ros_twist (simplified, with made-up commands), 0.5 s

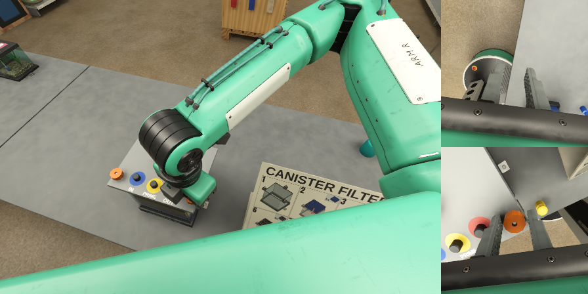R 298 19 195, 0 -1 -100, -74 -67 1, 35. L 401 504 316, -1 0 -100, 88 -48 -1, 28. Base. Camera 124 -11 636, 55 -11 -83, -19 -98 0

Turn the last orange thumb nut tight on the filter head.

right_twist: {linear: {x: 0.001, y: 0.000, z: 0.002}, angular: {x: 0.01, y: 0.02, z: 2.01}}
right_gripper: {position: 0.035}
left_twist: {linear: {x: 0.000, y: 0.000, z: 0.000}, angular: {x: 0.00, y: 0.00, z: 0.00}}
left_gripper: {position: 0.028}
cmd_vel: {linear: {x: 0.000, y: 0.000}, angular: {z: 0.000}}
